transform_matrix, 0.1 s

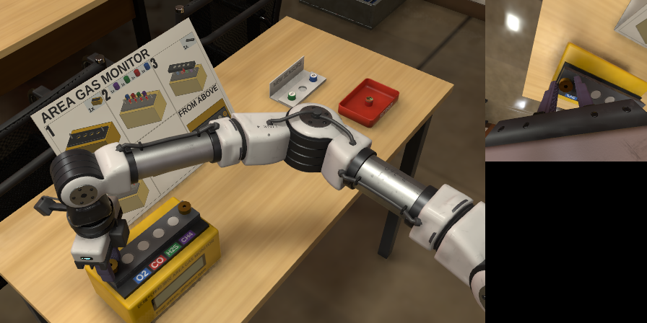R 787 275 143, 1 1 -100, 57 -82 0, 31. Base. Camera 276 502 925, 45 -51 -73, -77 -63 -4
matrix: 0.821 0.571 0.006 0.787 0.571 -0.821 0.007 0.275 0.009 -0.003 -1.000 0.143; gripper: 0.031
base: 0.000 0.000 0.000

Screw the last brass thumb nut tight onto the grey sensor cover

matrix: 0.679 0.735 0.004 0.787 0.735 -0.679 0.008 0.275 0.009 -0.003 -1.000 0.143; gripper: 0.012
